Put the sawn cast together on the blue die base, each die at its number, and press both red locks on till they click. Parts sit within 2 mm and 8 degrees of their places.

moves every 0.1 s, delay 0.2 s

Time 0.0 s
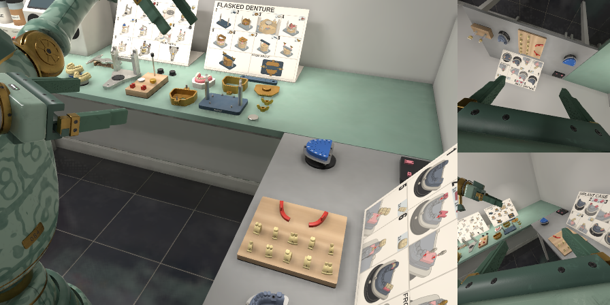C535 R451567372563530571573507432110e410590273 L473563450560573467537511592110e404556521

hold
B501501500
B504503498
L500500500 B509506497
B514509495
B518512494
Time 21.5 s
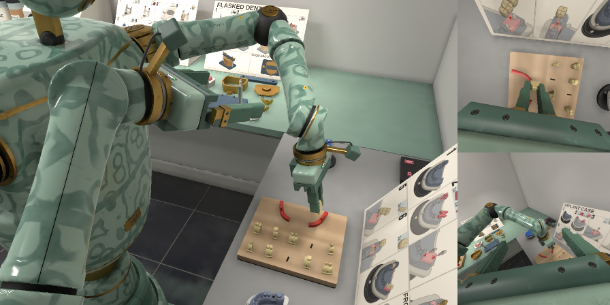C535 R499567377571530564565507425110e447590283 L550651412530595487451504413015e518570488

L518492567509501496500e472506546
L515494568512501507500e475506536
L512496568512501519500
L509499565510501526500
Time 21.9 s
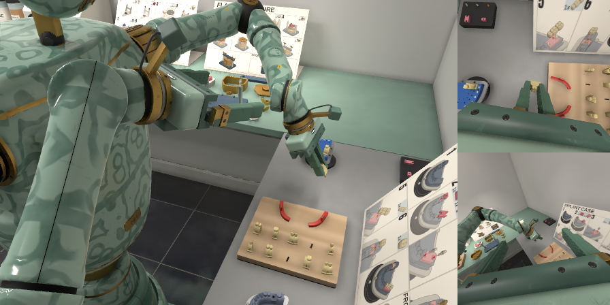C535 R498567377571530564565507425110e447590283 L557646440544589491450516415015e506573509

L507500556506501526500
L506504548503501522500
L506509538502501515500
L505513529501501509500
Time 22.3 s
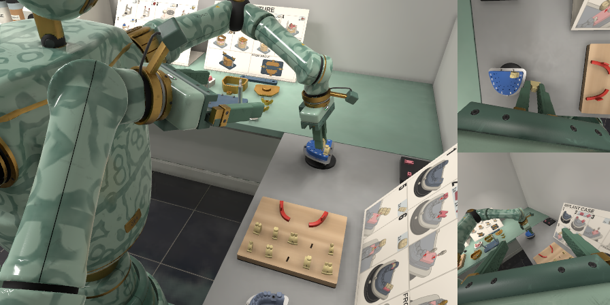C535 R499567377571530564565507425110e447590283 L560646465513599500445507417015e502573513

L503514517
L502513508
L501509502
L500505500
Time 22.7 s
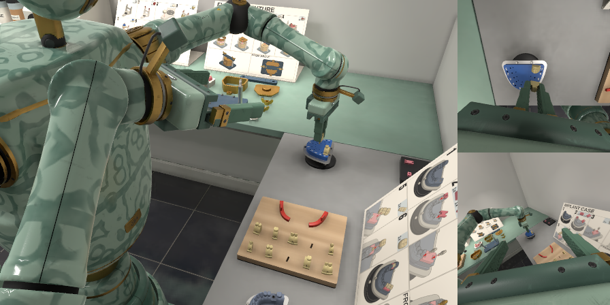C535 R499567377571530564565507425110e447590283 L562652476501600501443502418015e503575512

hold
hold
hold
hold
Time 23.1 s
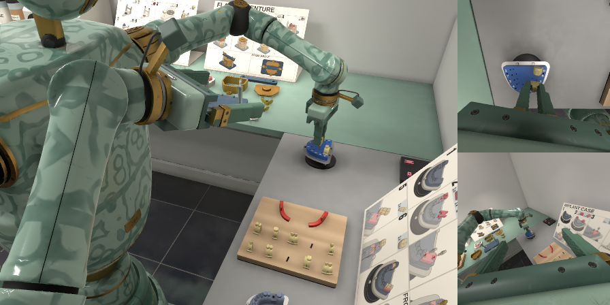C535 R499567377571530564565507425110e447590283 L562654476501600501443502418015e503576512

L500500500
L501501499
L502503498
L503503497501501501500
L503503497
L503503497
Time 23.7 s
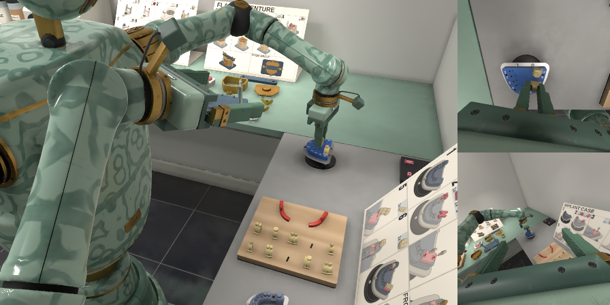C535 R499567377571530564565507425110e447590283 L563655475501600502443502418015e505576511

L502504498
L501503499
L501502500
L500501500
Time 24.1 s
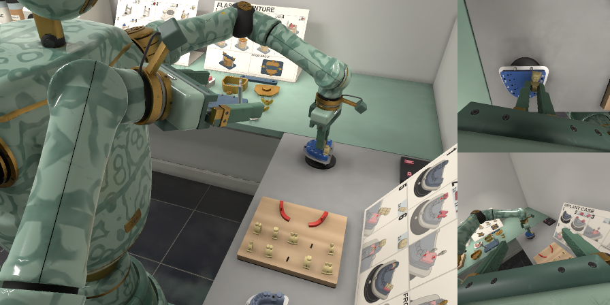C535 R499567377571530564565507425110e447590283 L564657475500600502443502418015e506577509

L500502499
L500502499
L500502500
L500502500
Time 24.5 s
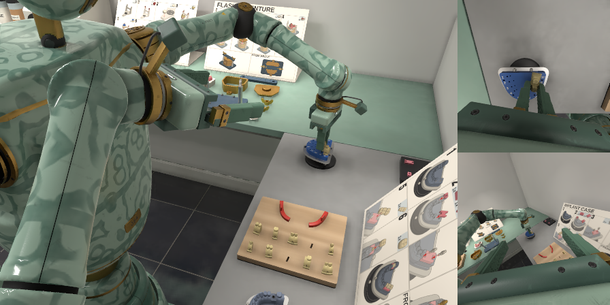C535 R499567377571530564565507425110e447590283 L564658474500600502443502418015e506577509

L499503500
L499503500
L499504500
L500504500
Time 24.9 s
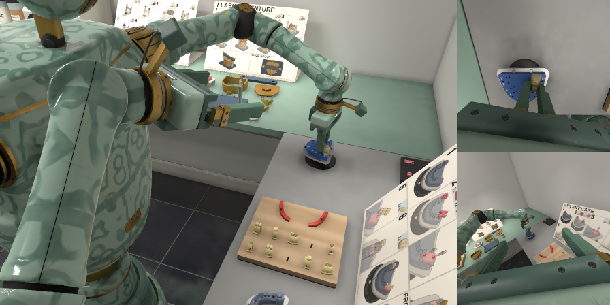C535 R499567377571530564565507425110e447590283 L564659474501600502443502418015e507577509

hold
hold
hold
L499501501500500500515
L499501501500500500507
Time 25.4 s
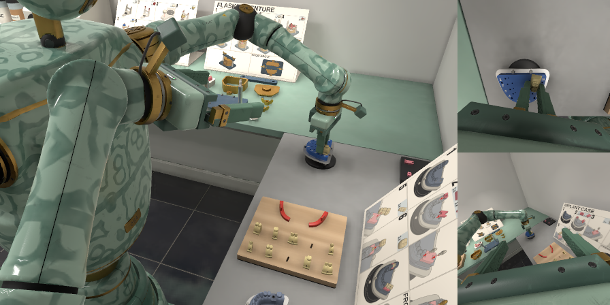C535 R498567377571530564565507425110e447590283 L564660474501600502443502418015e507578508

hold
hold
L499496499
L499489499e501493499
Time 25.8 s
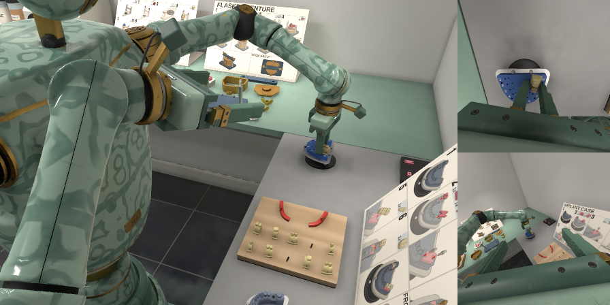C535 R499567377571530564565507425110e447590283 L564660474500600502443502418022e507578508

L497481496
L493476490500499499500
L487475482500499495500
L481478471500499488500
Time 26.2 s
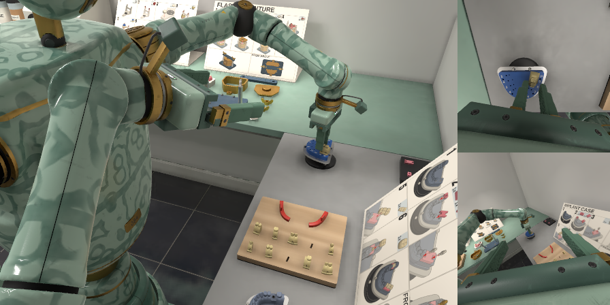C535 R499567377571530564565507425110e447590283 L563654472501600502443502418022e506575510

L476484461498499481505
L472491452496499474500
L468496446492500474504
L464499442489500480500
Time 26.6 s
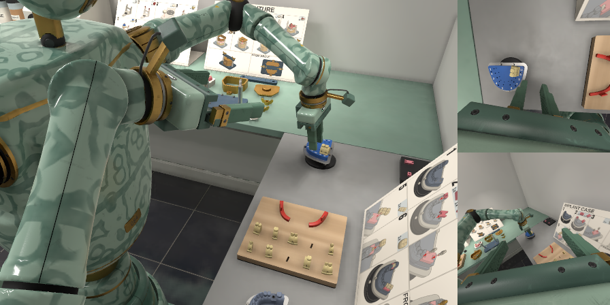C535 R498567377571530564565507425110e447590283 L552647454532595500448518417031e501573514

L461502441489500491504e519497479
L458505442492500505500
L456507444497500517500
L455510448503500525500
